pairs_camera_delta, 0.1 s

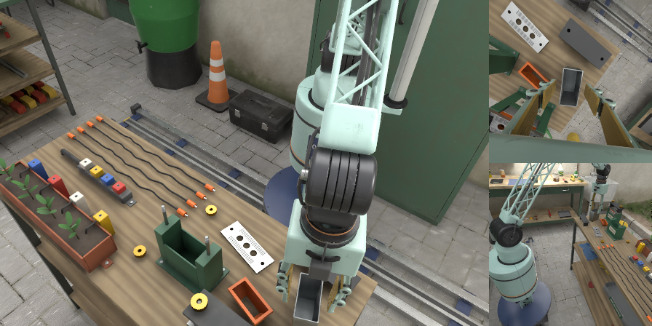R 130 264 770, 0 71 70, 97 17 -17, 78. Base. Camera 1695, 0 -71 -71

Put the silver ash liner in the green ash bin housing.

position x=+1 y=+1 z=+2 rotation rx=+0.3 ry=-0.1 rz=+0.1 | base forward=+0 left=+0 turn_left=+0.0
